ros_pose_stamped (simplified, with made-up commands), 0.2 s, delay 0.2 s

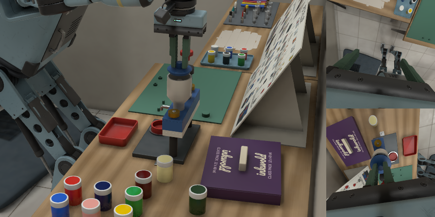R 579 -509 238, 0 0 -100, -100 1 0, 14. L 353 238 357, 0 0 -100, 0 -100 0, 110. Camera 849 -1649 703, -23 86 -45, 96 26 1
right_pose: {position: {x: 0.5792, y: -0.5086, z: 0.2384}, orientation: {x: -0.703, y: 0.711, z: 0.001, w: 0.001}}
right_gripper: {position: 0.0145}
left_pose: {position: {x: 0.3530, y: 0.2379, z: 0.3568}, orientation: {x: 1.000, y: 0.000, z: 0.000, w: 0.000}}
left_gripper: {position: 0.1100}

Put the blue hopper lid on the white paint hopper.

right_pose: {position: {x: 0.5793, y: -0.5087, z: 0.2289}, orientation: {x: -0.703, y: 0.711, z: 0.002, w: 0.001}}
right_gripper: {position: 0.0098}
left_pose: {position: {x: 0.3530, y: 0.2378, z: 0.3567}, orientation: {x: 1.000, y: 0.001, z: 0.000, w: 0.000}}
